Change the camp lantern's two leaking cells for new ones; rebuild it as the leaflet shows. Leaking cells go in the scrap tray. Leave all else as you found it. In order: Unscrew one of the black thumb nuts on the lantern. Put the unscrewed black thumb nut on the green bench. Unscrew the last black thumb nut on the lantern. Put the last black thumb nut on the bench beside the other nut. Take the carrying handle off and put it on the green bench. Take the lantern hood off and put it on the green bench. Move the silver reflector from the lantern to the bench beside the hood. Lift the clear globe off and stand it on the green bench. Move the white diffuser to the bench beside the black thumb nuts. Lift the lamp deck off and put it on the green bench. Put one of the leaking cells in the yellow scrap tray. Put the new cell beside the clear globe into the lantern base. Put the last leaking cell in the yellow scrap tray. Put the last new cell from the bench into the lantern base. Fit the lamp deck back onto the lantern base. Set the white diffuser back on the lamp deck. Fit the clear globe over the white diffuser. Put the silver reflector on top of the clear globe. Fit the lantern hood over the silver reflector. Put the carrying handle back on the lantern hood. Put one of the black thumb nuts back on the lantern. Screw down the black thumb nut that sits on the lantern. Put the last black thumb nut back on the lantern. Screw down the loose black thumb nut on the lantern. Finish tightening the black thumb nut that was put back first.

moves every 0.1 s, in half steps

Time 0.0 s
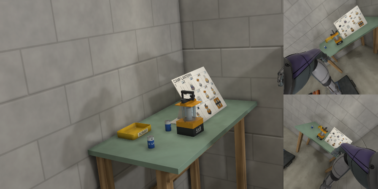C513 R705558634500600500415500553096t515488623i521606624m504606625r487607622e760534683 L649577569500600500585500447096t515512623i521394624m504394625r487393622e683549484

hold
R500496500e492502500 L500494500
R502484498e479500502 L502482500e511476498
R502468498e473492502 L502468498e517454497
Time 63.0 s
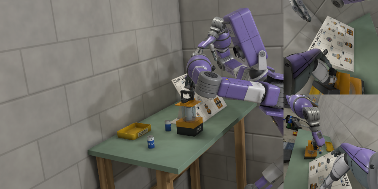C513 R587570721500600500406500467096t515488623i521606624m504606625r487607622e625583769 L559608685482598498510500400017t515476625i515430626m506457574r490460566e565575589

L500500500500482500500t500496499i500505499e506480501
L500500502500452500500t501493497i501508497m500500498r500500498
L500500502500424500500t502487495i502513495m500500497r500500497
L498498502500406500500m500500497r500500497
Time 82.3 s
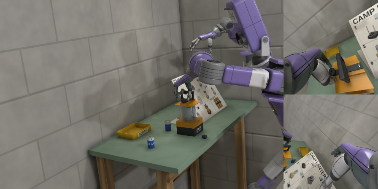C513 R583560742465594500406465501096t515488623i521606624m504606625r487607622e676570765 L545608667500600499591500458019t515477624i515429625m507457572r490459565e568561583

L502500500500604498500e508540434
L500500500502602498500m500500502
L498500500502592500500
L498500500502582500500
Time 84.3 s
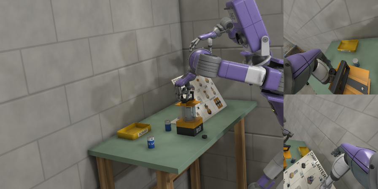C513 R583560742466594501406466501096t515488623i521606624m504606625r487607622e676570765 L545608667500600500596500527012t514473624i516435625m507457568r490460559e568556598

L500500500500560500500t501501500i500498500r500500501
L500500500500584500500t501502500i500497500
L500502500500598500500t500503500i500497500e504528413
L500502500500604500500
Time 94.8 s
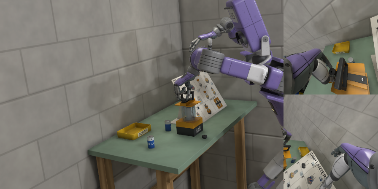C513 R583560742465594500406465501096t515488623i521606624m504606625r487607622e676570764 L545607667500600500600500496014t515473625i516433625m506456568r490460560e570552590

L502502498500600500500i500499500
L502502498500602498500e504540421
L500502500500602498500t500502500i500499500m500500502r500500502
L500500502502598500500m500500504r500500504
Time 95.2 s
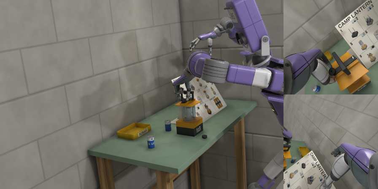C513 R583560742465594500406465501096t515488623i521606624m504606625r487607622e676570764 L545607667500600499570499429017t515476624i516432625m506456569r490460561e571560575

L500502500502588500500i499498500m500500505r500500504
L500502500502576498500r500500503
L500502500502554498500t500493500i499505500m500500502r500500502e493528505
L500502502502528500500t500488500i500511500
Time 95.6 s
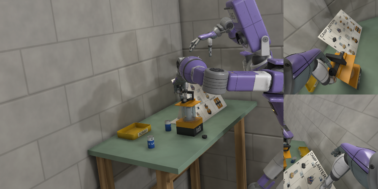C513 R582560742465594501406465501096t515488623i521606624m504606625r487607622e676570764 L545608667500600500522500403017t515476625i515431625m506457573r490460565e569568572

L502500502500494500500t501489500i501511500r500500501
L500500500500460498500t501497499i501501499
L500500500500434498500t502491496i501505497m500500498r500499498
L500500500500418500500t503486495i502510496m500500497r500500497
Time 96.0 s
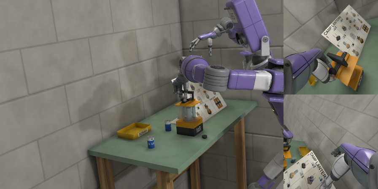C513 R582560742465594500406465501096t515488623i521606624m504606625r487607622e676570764 L545608667500600500545500411010t514471624i516435625m507456573r490460565e570564572

L500498500500408500500i502511496m500500497r500500497e506442530
L500496500500400500500i502512497m500500497r500500497
L500496502500398502500i501512497m500500497r500500497
L500496502500398502500m500500497r500500497e498460587
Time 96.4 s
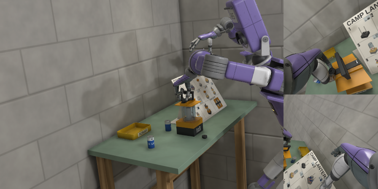C513 R582560742466594501406466501096t515488623i521606624m504606625r487607622e676570764 L545608667500600501593500462009t514471624i516436625m507456569r490460561e571554581

L500496500500400502500m500500497r500500497
L500496500498414500500
L500496500498436500500t502492498i501507498
L500496500500466500500t500499500i500501500m500500501r500500501
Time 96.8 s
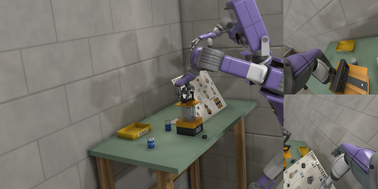C513 R582560742466594501406466501096t515488623i521606624m504606625r487607622e676570764 L545608667500600501597500524010t514471624i516436625m507456566r490460558e570550597

L500496500500488500500t500501500i500499500
Lt500501500i500498500
Lt500501500i500498500m500500501r500500501
Lt500502500i500498500
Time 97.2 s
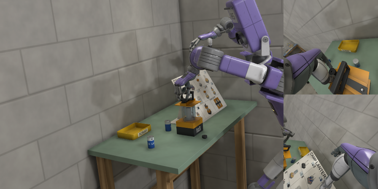C513 R582560742465594500406465501096t515488623i521606624m504606625r487607622e676570764 L545607667500600501596500529015t514474624i516432625m507456568r490460560e570550599

Lt500503500i500498500
Li500498500m500500501r500500501
L500500500500506500500t501502500m500500504r500500503e502494498
L500502500500528500500i499498500m500500505r500500504e503494478
L500502500500554500500t501501500r500500504
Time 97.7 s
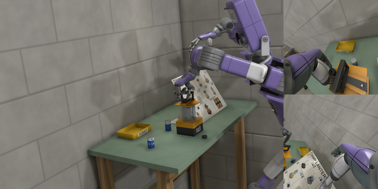C513 R583560742465594500406465501096t515488623i521606624m504606625r487607622e676570764 L545607667500600500599500515018t514476624i515430625m507457572r490460563e571549597

L500500498500578500500r500500503
L500500498500596500500m499500501
L500502500500602500500e504532413
L500502500500602500500m500500501
